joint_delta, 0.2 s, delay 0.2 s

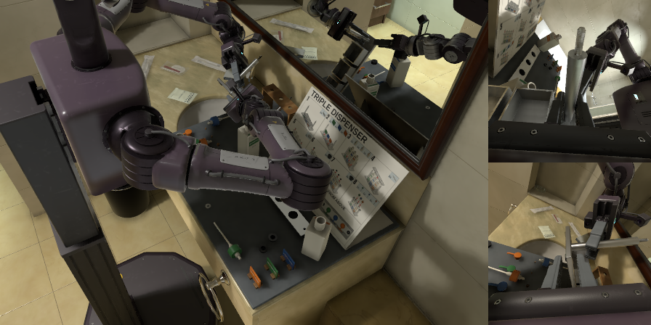R joints 81 38 -105 111 -5 1 -139, 455 126 272, 18 91 -37, 85 4 52, 23. L joints 92 49 -115 73 -42 82 -93, 498 168 282, -36 -90 -26, -54 -2 84, 16. Torso joints 788. Base. Camera -50 -778 1080, 35 58 -73, 86 -51 1

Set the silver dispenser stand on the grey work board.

R573650510621341492659517 L499496499493500506503484
